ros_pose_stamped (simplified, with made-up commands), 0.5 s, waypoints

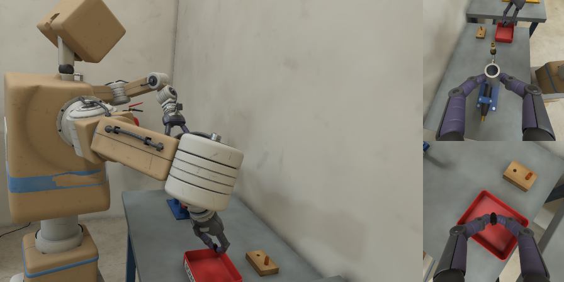R 328 -332 90, 48 17 -86, 33 -94 0, 6, tips 0 -11 145, 0 11 146. L 425 55 267, -4 -70 -71, -100 5 0, 19, tips 0 17 145, 0 -18 145. Base. Camera -127 -883 537, 58 79 -22, 81 -57 10
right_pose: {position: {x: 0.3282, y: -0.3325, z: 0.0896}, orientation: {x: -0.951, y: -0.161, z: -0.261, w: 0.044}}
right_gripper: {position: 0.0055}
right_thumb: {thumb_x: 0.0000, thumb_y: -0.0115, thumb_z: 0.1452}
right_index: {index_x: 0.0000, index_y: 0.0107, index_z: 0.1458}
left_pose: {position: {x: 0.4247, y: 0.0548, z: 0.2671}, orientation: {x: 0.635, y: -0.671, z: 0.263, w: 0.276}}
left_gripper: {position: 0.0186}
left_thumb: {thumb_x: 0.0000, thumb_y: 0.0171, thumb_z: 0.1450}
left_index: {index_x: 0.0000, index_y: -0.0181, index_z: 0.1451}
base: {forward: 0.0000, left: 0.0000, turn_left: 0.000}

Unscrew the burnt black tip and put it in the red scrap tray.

right_pose: {position: {x: 0.3285, y: -0.3316, z: 0.0783}, orientation: {x: -0.951, y: -0.161, z: -0.261, w: 0.045}}
right_gripper: {position: 0.0000}
right_thumb: {thumb_x: 0.0000, thumb_y: 0.0080, thumb_z: 0.1349}
right_index: {index_x: 0.0000, index_y: -0.0174, index_z: 0.1308}
left_pose: {position: {x: 0.4249, y: 0.0550, z: 0.2672}, orientation: {x: 0.635, y: -0.671, z: 0.264, w: 0.277}}
left_gripper: {position: 0.0039}
left_thumb: {thumb_x: 0.0000, thumb_y: -0.0224, thumb_z: 0.1197}
left_index: {index_x: 0.0000, index_y: 0.0370, index_z: 0.0941}
base: {forward: 0.0001, left: 0.0000, turn_left: 0.000}
